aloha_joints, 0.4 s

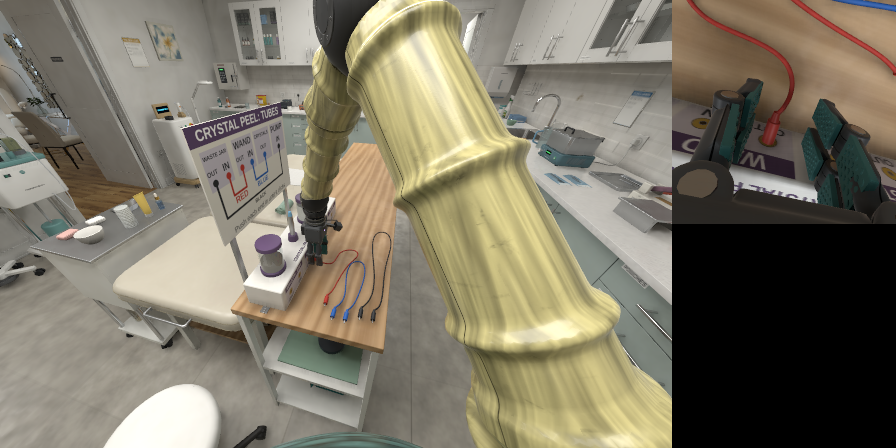R joints 140 -13 8 102 7 -36 -58, 735 -54 71, 1 0 -100, -91 40 -1, 50. Torso joints 606. Base. Camera 137 -15 622, 81 -14 -57, -17 -99 0
[2.442, -0.221, 0.137, 1.787, 0.126, -0.629, -1.009, 0.44, 0.606, 0.000, 0.000, 0.000]

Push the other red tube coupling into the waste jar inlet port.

[2.513, -0.122, 0.221, 1.897, -0.061, -0.606, -1.293, 0.44, 0.606, 0.000, 0.000, 0.000]
